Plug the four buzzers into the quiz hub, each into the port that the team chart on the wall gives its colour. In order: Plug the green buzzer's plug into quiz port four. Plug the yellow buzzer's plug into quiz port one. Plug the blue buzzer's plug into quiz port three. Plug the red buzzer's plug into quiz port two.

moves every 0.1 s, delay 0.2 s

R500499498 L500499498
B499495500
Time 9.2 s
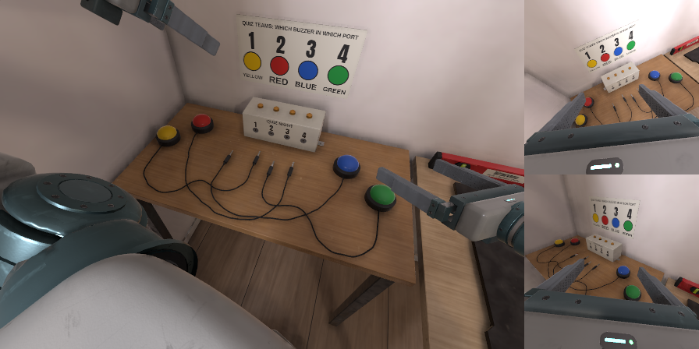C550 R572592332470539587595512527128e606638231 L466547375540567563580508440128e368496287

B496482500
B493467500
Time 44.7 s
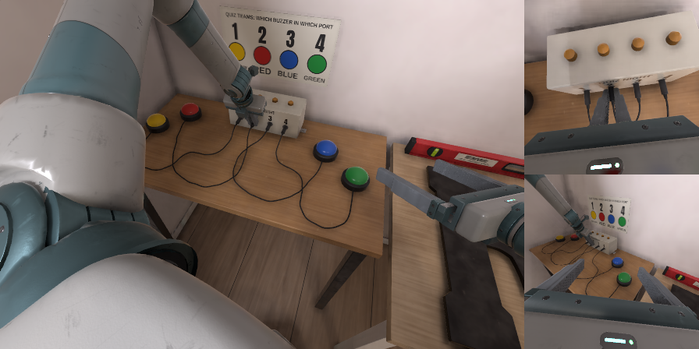C550 R572592331470539587595512527128e606638231 L492650440515588545595501468012e448520374

hold
hold
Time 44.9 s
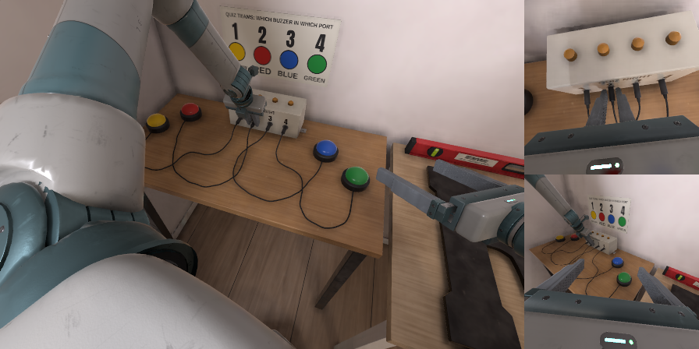C550 R572592331470539587595512527128e606638231 L492650440515588545595500468029e448520374

L499496497
L498490494
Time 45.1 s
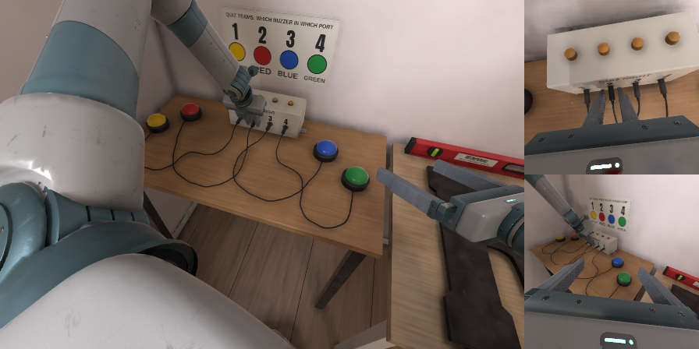C550 R572592331470539587595512527128e606638231 L492649440516588545595500468028e447520374

L496480488500500500508
L494470482e484478490
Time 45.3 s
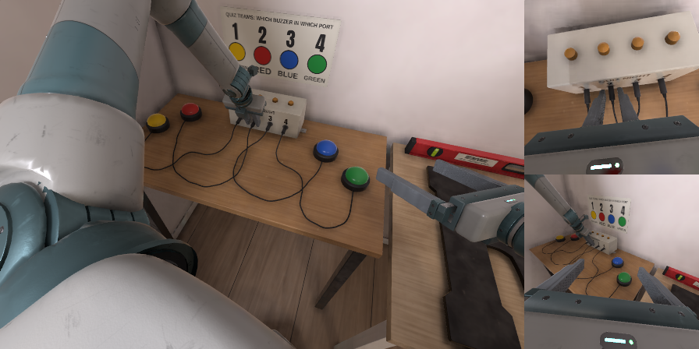C550 R572592331470539587595512527128e606638231 L492649439516588545595500468028e447520374

L492462475500500500540e474474486
L489459469500500501540e470470482
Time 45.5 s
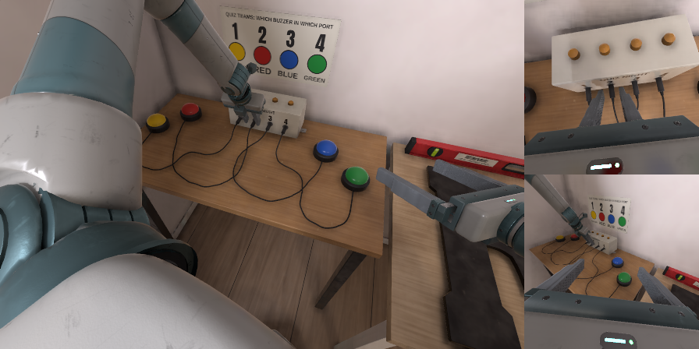C550 R572592331470539587595512527128e606638231 L491645437516588545595500468036e445517373

L488459465500500501540
L488462465500500501540
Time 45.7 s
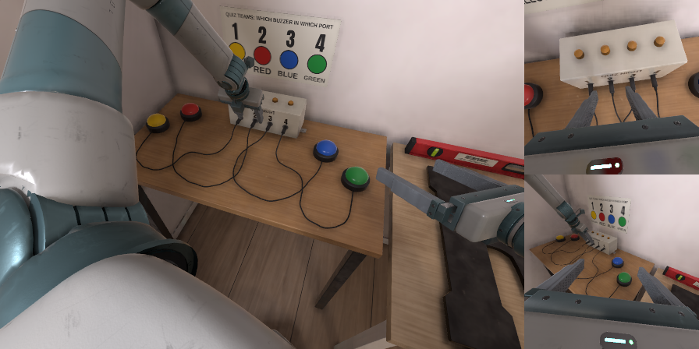C550 R572592331470539587595512527128e606638231 L489638433516588545595500468077e440513370

L490469469500500500523
L492477476
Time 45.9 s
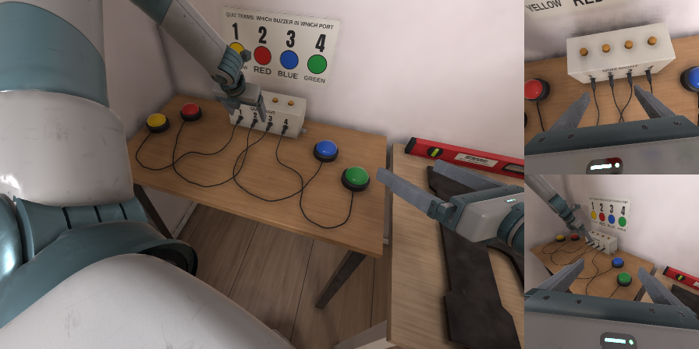C550 R572592332470539587595512527128e606638231 L488631427515588545595500468116e434507367

L495485484
hold
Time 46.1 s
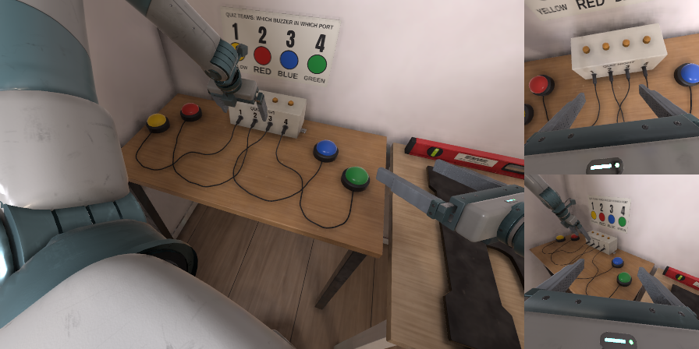C550 R572592332470539587595512527128e606638231 L486626422516588546595500468128e429502363

hold
hold
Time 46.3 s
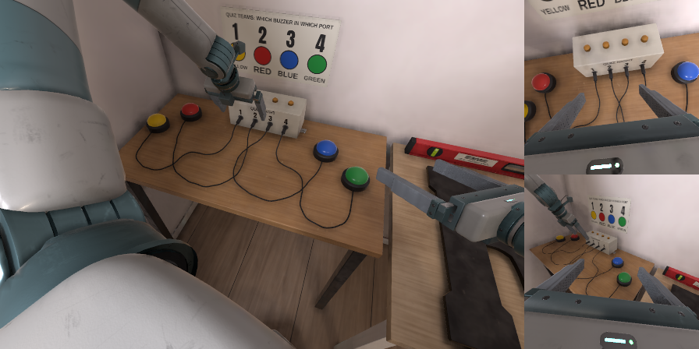C550 R572592332470539587595512527128e606638231 L485623419516588546595500468128e426500361

hold
hold
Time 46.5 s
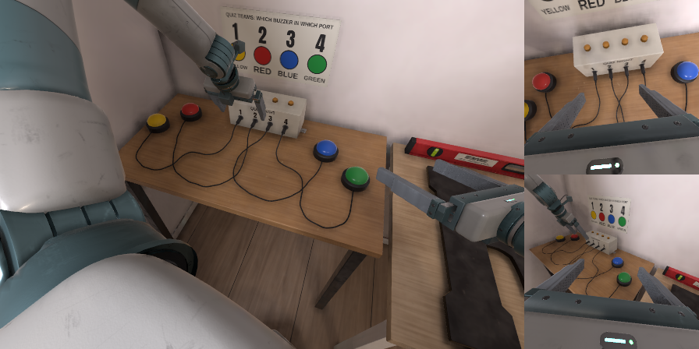C550 R572592332470539587595512527128e606638231 L485623419516588545595500468128e426499360

hold
hold
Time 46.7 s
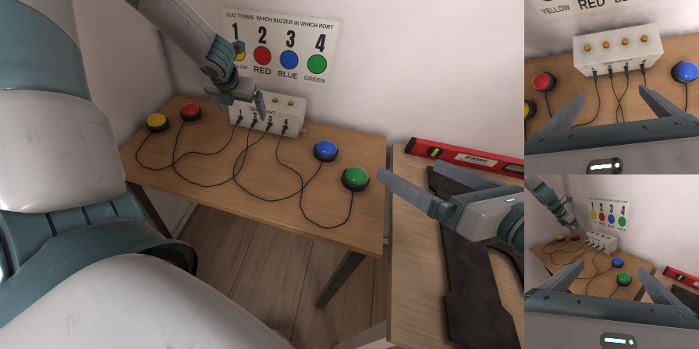C550 R572592332470539587595512527128e606638231 L485623419516588545595500468128e427499360

hold
hold
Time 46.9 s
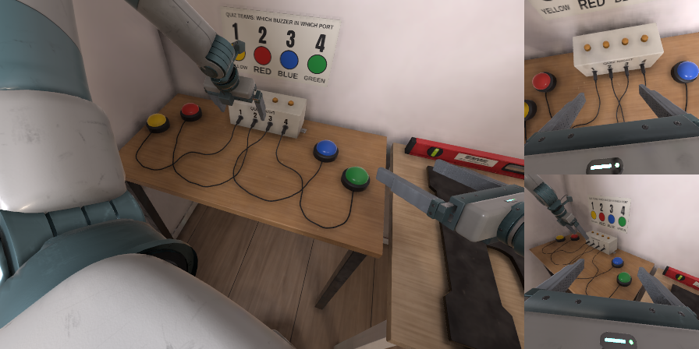C550 R572592332470539587595512527128e606638231 L485623419516588545595500468128e427499360

hold
hold
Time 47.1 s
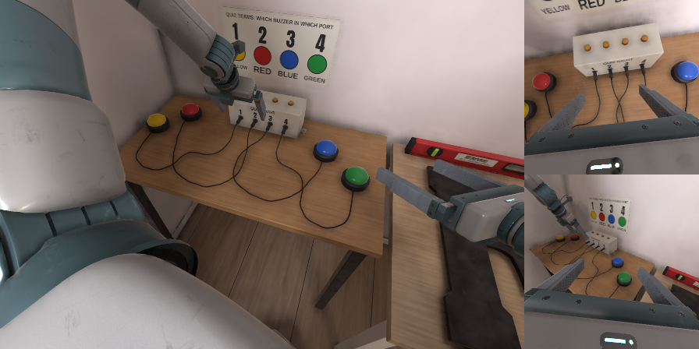C550 R572592332470539587595512527128e606638231 L485623419515588545595500468128e427499360

hold
hold
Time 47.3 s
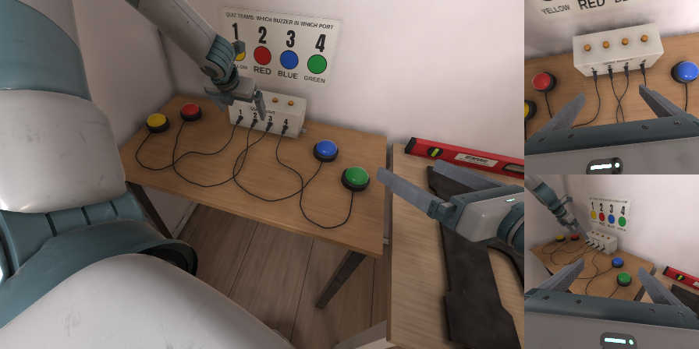C550 R572592332470539587595512527128e606638231 L485623419515588545595500468128e427499360

done
